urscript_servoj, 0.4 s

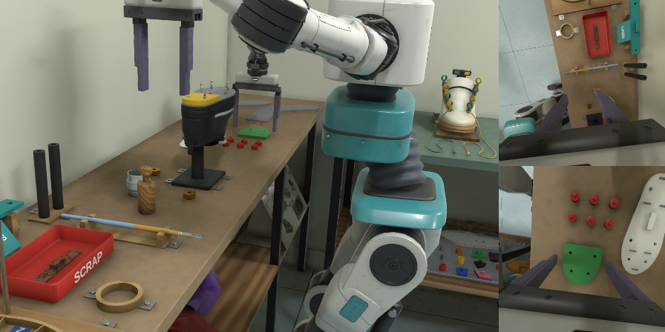R joints 88 73 -101 106 -94 77 -58, 413 -391 34, 0 0 -100, 100 2 0, 120. L joints 120 69 -93 105 108 -111 -52, 392 362 291, 0 0 -100, 100 -1 0, 70. Torso joints 346. Base. Camera -19 1282 485, 24 -91 -32, -96 -27 4
servoj([1.5311, 1.2800, -1.7712, 1.8460, -1.6481, 1.3481, -1.0115]) # right
rq_move(16) # right
servoj([2.1023, 1.1972, -1.6290, 1.8245, 1.8818, -1.9375, -0.9020]) # left
rq_move(116) # left
set_torso([0.346])
set_base([0.000, 0.000, 0.0000])

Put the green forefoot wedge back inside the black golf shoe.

servoj([1.5016, 1.2720, -1.7798, 1.8313, -1.6615, 1.3103, -1.0130]) # right
servoj([2.1020, 1.1961, -1.6291, 1.8237, 1.8818, -1.9376, -0.9018]) # left
set_base([0.000, 0.000, 0.0001])
